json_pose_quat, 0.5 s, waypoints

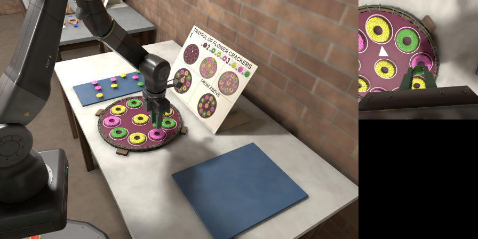R 489 177 68, 0 1 -100, 35 -94 0, 24. Base. Camera 331 -606 739, 23 74 -63, 96 -26 4
{"arm": {"position": [0.489, 0.177, 0.068], "rotation": [0.003, -0.984, -0.176, -0.002], "gripper": 0.024}, "base": [0.000, 0.000, 0.000]}

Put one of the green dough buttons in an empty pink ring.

{"arm": {"position": [0.491, 0.169, 0.058], "rotation": [0.002, -0.984, -0.176, 0.000], "gripper": 0.023}}
